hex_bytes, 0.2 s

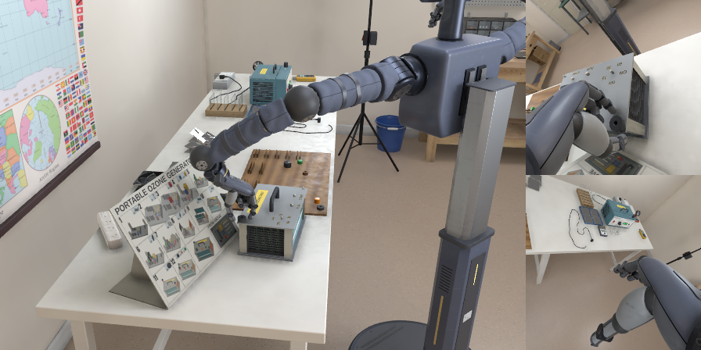R 701 364 2149, 0 100 0, -61 0 80, 96, tips 15 -12 123, 21 106 124, 4 106 125, -13 107 122, -28 104 102. L -64 779 1387, 0 100 0, -95 0 -32, 23, tips 15 -20 124, 15 -73 125, 6 -44 68, -10 -41 61, -22 -41 54. Base. Camera 909, 0 42 91, 100 0 0

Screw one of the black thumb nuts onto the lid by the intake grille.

8008008008008008000008008008008008008008008008008008008008008008008008008008098027EDC5B80A7F28018008008008007FF84780180781A80A8188218028007FD
